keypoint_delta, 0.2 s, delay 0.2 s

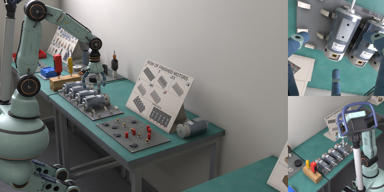R -264 785 2156, 0 100 0, -36 0 93, 108, tips 0 -62 147, 54 31 147, -54 31 147. Base. Camera 1722, 0 36 93, 100 0 0

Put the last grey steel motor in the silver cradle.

R501500499501500496497500505t500499500i500500500m500500500 B501451501
